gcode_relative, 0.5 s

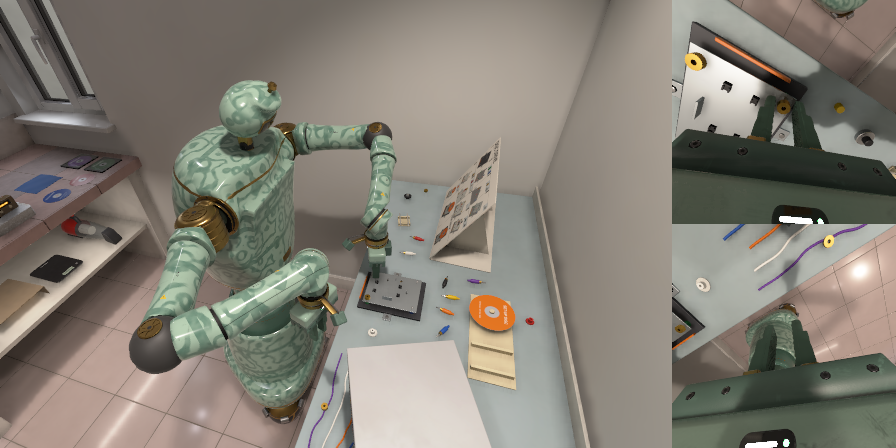R 388 -309 134, -1 0 -100, -31 -95 0, 21. L 457 2 40, 1 0 -100, -30 96 0, 23. Base. Camera 617 -753 857, -27 73 -63, 95 31 -5

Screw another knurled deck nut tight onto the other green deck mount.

T2 G91 G1 X-0.6 Y-0.3 Z-0.4 A-0.2 B0.0 C1.9 S8.6
